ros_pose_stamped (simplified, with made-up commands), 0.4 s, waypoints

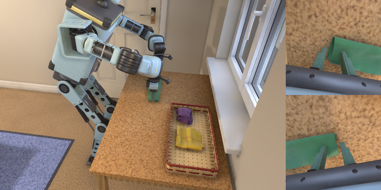R 441 -164 781, 0 2 -100, 2 -100 -2, 35. L 439 115 782, 1 -2 -100, 2 -100 2, 35. Base. Camera 527 -1273 1561, -11 82 -57, 99 15 2
right_pose: {position: {x: 0.4410, y: -0.1636, z: 0.7811}, orientation: {x: -1.000, y: -0.011, z: 0.000, w: 0.008}}
right_gripper: {position: 0.0354}
left_pose: {position: {x: 0.4391, y: 0.1154, z: 0.7817}, orientation: {x: 1.000, y: 0.011, z: 0.003, w: 0.009}}
left_gripper: {position: 0.0349}
base: {forward: 0.0000, left: 0.0000, turn_left: 0.000}

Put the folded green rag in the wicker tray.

right_pose: {position: {x: 0.4402, y: -0.1642, z: 0.7641}, orientation: {x: -1.000, y: -0.011, z: 0.001, w: 0.018}}
left_pose: {position: {x: 0.4382, y: 0.1161, z: 0.7644}, orientation: {x: 1.000, y: 0.011, z: 0.007, w: 0.016}}
base: {forward: -0.0001, left: -0.0001, turn_left: 0.000}
